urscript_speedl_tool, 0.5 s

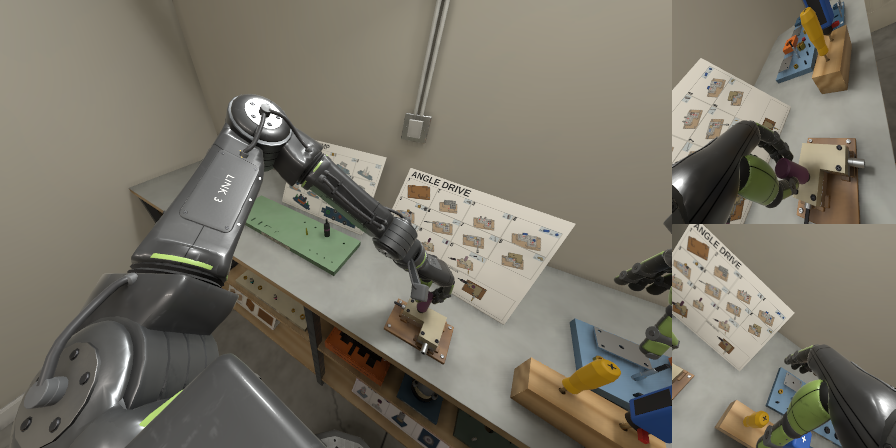R 408 283 156, 0 100 0, 58 0 81, 96, tips 15 -12 123, 21 106 124, 4 106 125, -13 107 122, -28 104 102. L 218 483 300, 2 100 2, -100 2 -6, 20, tips 16 -28 125, 24 -63 125, 7 -63 125, -10 -43 56, -22 -41 51. Base. Head 36 40. Camera 597, 0 64 77, 100 0 0

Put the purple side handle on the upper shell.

speedl(in_tool([-0.001, 0.000, 0.000, 0.00, 0.00, 0.00]), a=5) # right
rq_move(0) # right
set_thumb([0.000, 0.000, 0.000]) # right
set_index([0.000, 0.000, 0.000]) # right
set_middle([0.000, 0.000, 0.000]) # right
set_ring([0.000, 0.000, 0.000]) # right
set_little([0.000, 0.000, 0.000]) # right
speedl(in_tool([0.001, 0.001, -0.001, -0.01, 0.02, 0.33]), a=5) # left
rq_move(241) # left
set_thumb([0.000, 0.000, 0.000]) # left
set_index([0.000, 0.000, 0.000]) # left
set_middle([0.000, 0.000, 0.000]) # left
set_ring([0.000, 0.000, 0.000]) # left
set_little([0.000, 0.000, 0.000]) # left
set_base([0.000, 0.000, 0.000])
set_head([0.00, 0.00])
